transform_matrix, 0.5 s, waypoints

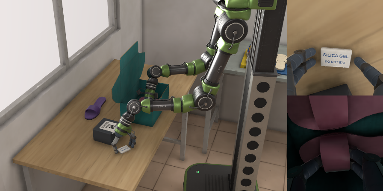R 465 0 33, 0 0 -100, -25 -97 0, 14, tips 0 -18 144, 12 12 145, -12 14 145. L 564 324 16, 0 -1 -100, 73 69 -1, 74, tips 0 46 145, 12 -45 146, -12 -45 146. Base. Camera 268 1844 1255, 11 -85 -51, -99 -12 0
right matrix: 0.968 -0.251 -0.004 0.465 -0.251 -0.968 0.004 0.000 -0.005 -0.003 -1.000 0.033; gripper: 0.014; thumb: 0.000 -0.018 0.144; index: 0.012 0.012 0.145; middle: -0.012 0.014 0.145
left matrix: -0.689 0.725 -0.003 0.564 0.725 0.689 -0.005 0.324 -0.002 -0.006 -1.000 0.016; gripper: 0.074; thumb: 0.000 0.046 0.145; index: 0.012 -0.045 0.146; middle: -0.012 -0.045 0.146
base: 0.000 0.000 0.000

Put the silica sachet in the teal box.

right matrix: 0.968 -0.251 -0.003 0.465 -0.251 -0.968 0.004 0.000 -0.004 -0.003 -1.000 0.032; gripper: 0.000; thumb: 0.000 -0.009 0.141; index: 0.012 0.004 0.142; middle: -0.012 0.010 0.143
left matrix: -0.690 0.724 -0.002 0.564 0.724 0.690 -0.005 0.324 -0.002 -0.005 -1.000 0.013; gripper: 0.061; thumb: 0.000 0.039 0.145; index: 0.012 -0.038 0.146; middle: -0.012 -0.038 0.146
